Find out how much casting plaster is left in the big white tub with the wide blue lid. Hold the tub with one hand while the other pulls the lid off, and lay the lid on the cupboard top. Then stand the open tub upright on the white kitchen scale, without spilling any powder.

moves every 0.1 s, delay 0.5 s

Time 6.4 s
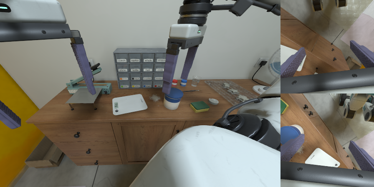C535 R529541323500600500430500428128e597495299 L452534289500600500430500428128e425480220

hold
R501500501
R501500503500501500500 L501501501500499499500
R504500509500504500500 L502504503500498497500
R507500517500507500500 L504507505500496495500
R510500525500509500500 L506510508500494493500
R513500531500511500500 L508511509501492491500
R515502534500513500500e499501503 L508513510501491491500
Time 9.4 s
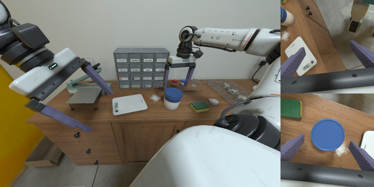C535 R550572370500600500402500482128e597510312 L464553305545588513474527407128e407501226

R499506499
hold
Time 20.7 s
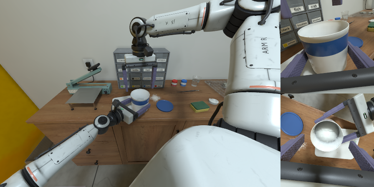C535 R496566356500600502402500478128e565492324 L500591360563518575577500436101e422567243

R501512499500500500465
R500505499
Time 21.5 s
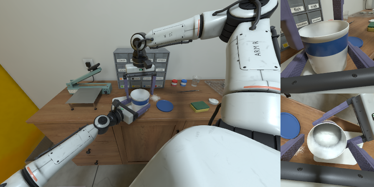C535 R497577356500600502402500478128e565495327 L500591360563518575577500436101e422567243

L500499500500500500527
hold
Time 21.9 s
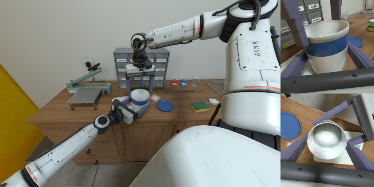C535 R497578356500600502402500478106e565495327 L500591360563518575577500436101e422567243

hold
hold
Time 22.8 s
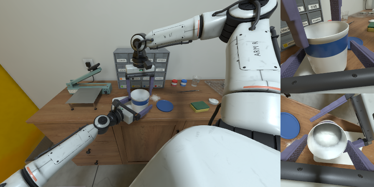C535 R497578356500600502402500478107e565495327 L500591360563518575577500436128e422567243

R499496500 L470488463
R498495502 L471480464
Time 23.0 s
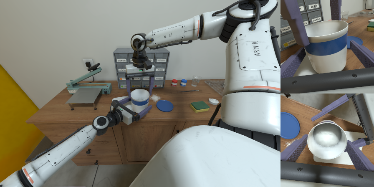C535 R497578356500600502402500478107e565495327 L498591358563518575577500436128e421567243

R493496508 L477478471
R487498515 L485482480
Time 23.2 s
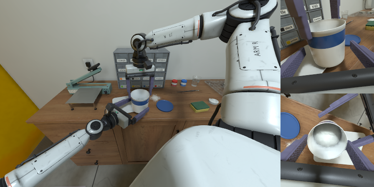C535 R497578356500600502402500478107e565495327 L493590352563518576577500436128e415566239

R480498522 L493490490
R476498526 L498496497
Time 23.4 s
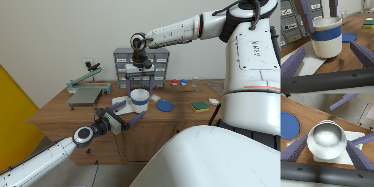C535 R496577356500600502402500478107e565495327 L486589344563518576577500436128e406564233

R477499525
R481499520501501501500e478506507
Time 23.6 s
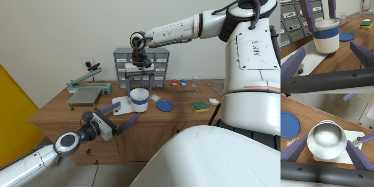C535 R496576357500600502402500478107e564494327 L480584337563518576577500436128e398559226

R489499513e489508506
R495499507e496507505
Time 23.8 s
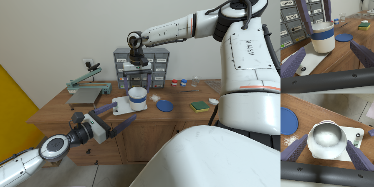C535 R492576361500600501402500478107e560494328 L477581333563518576577500436128e394555222

hold
hold
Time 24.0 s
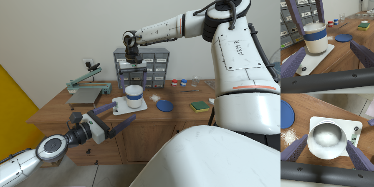C535 R487576367500600501402500478107e553494330 L477581333563518575577500436128e393555221

hold
R500500500
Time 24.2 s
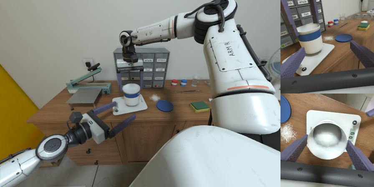C535 R483576371500600501402500479107e548496331 L477581333563518575577500436128e393555221

R500503500
R500508500
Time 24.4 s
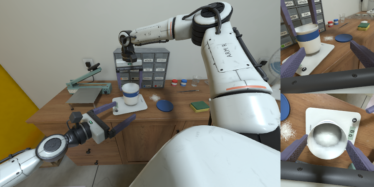C535 R482576372500600502402500479107e547497332 L477580333563518575577500436128e393555221

R500511500
R500508500
R500505500500500500521
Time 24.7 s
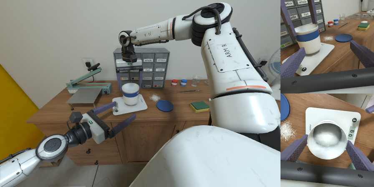C535 R482576372499600502402500479107e547497332 L477581333563518575577500436128e393555221

hold
R501501499
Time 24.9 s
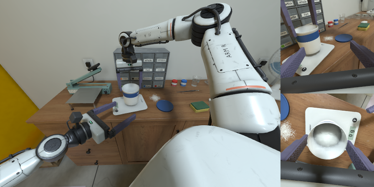C535 R482577372499600502402500479107e547498333 L477581333563518575577500436128e393555221

hold
hold
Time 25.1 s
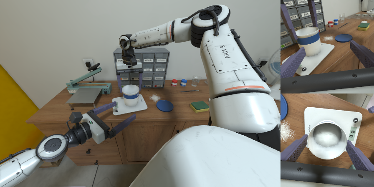C535 R482580372499600502402500479107e546498333 L477581333563518575577500436128e393555221

hold
hold
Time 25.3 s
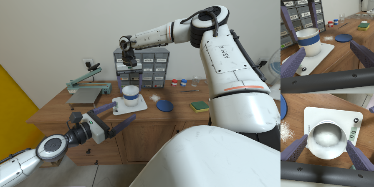C535 R482581372499600502402500479107e546499333 L477581333563518575577500436128e393555221

hold
R500489500
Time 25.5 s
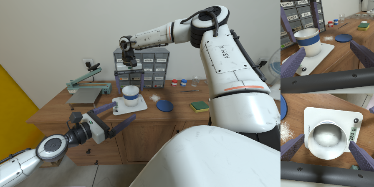C535 R482581372499600502402500479128e546499333 L477581333563518575577500436128e393555221

R500476498
R501464488
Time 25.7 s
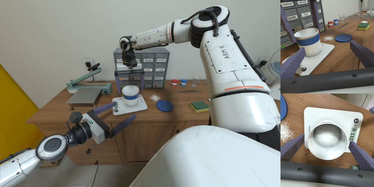C535 R482581372499600502402500479128e547499333 L477581333563518575577500436128e393555221

R502458477
R503462468
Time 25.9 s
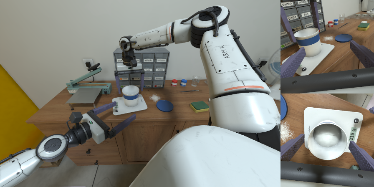C535 R482581372499600502402500479128e547499333 L477581333563518575577500436128e393555221

R504471464
R504482472499500499500
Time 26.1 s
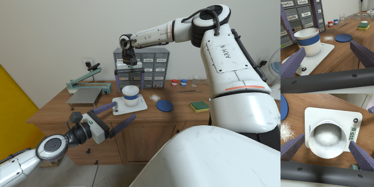C535 R482578372499600502402500479128e547498333 L477581333563518575577500436128e393555221

R503491484
R500497494
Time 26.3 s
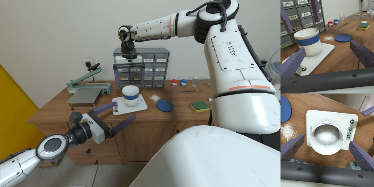C535 R483569368499600502402499479128e548495331 L477581333563518575577500436128e393555221

hold
R500500500
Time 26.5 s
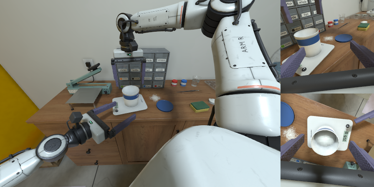C535 R483561361499600503402499479128e551491328 L477580333563518575577500436128e393555221

hold
hold
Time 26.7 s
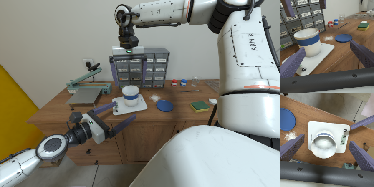C535 R484558356499600502402500479128e554489326 L477580333563518575577500436128e393555221

hold
hold
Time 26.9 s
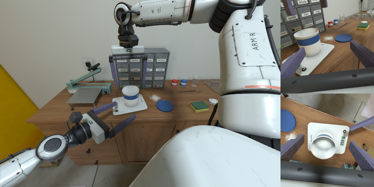C535 R484557355500600502402500479128e554488325 L477581333563518575577500436128e393555221

hold
hold
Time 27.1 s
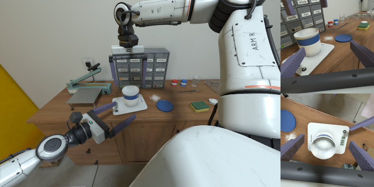C535 R484557355500600502402500479128e554488325 L477581333563518575577500436128e393555221

hold
hold
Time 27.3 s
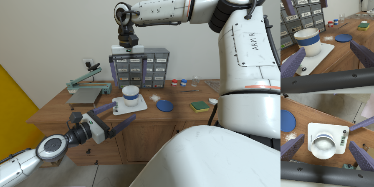C535 R484557355500600502402500479128e554488325 L477581333563518575577500436128e393555221

hold
hold
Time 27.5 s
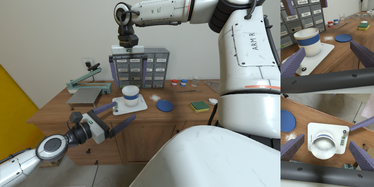C535 R484557355500600502402500479128e554488325 L477581333563518575577500436128e393555221

hold
hold
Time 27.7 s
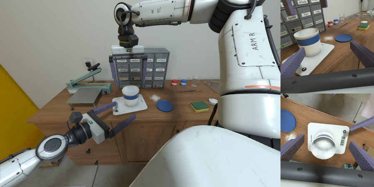C535 R484557355500600502402500479128e554488325 L477581333563518575577500436128e393555221

done
